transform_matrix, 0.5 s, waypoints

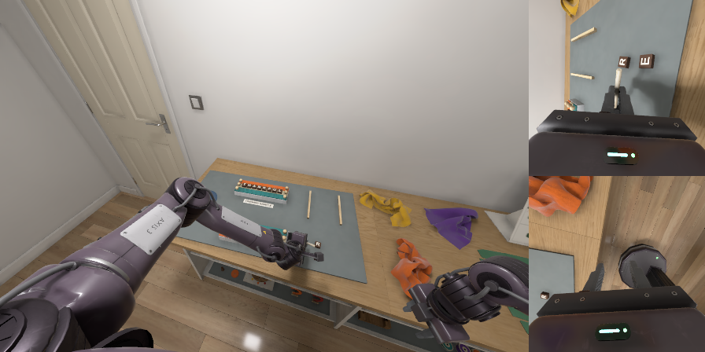R 381 -340 947, 0 0 -100, -94 -33 0, 47. L 569 -18 877, 69 -26 -67, -70 -5 -71, 7. Base. Head 17 40. Camera 138 23 1588, 73 23 -65, 30 -96 0
right matrix: 0.329 -0.944 -0.002 0.381 -0.944 -0.329 -0.003 -0.340 0.002 0.003 -1.000 0.947; gripper: 0.047
left matrix: -0.152 -0.703 0.695 0.569 -0.965 -0.046 -0.257 -0.018 0.213 -0.709 -0.672 0.877; gripper: 0.007
base: 0.000 0.000 0.000
head: 0.301 0.703

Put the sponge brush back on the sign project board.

right matrix: 0.329 -0.944 -0.002 0.380 -0.944 -0.329 -0.004 -0.340 0.003 0.003 -1.000 0.947
left matrix: -0.150 -0.703 0.695 0.472 -0.965 -0.047 -0.256 -0.030 0.213 -0.709 -0.672 0.877; gripper: 0.000
head: 0.300 0.704
